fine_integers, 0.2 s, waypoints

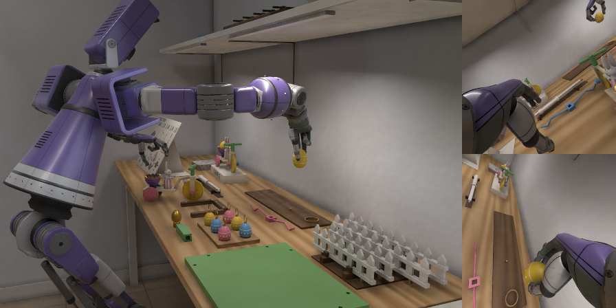R 489 -501 228, 4 -10 -99, 92 39 0, 39, tips 15 19 124, 23 72 125, 6 74 125, -10 42 56. L 448 212 136, 34 -24 -91, -75 51 -42, 75, tips 15 -1 124, 24 -92 125, 7 -92 125, -10 -40 66. Base. Camera -693 -1308 476, 72 68 -17, 69 -73 0
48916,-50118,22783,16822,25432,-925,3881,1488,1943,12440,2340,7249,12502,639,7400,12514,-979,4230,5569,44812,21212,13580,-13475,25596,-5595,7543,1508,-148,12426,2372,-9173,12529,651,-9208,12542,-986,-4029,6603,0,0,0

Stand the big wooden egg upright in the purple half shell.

47458,-44611,24081,15726,26195,-834,2426,1581,2858,12247,2267,6822,12444,637,6870,12393,-977,4233,5562,44799,21216,13589,-13474,25594,-5593,7522,1513,-152,12428,2352,-9133,12518,648,-9226,12543,-985,-4028,6613,12,16,1
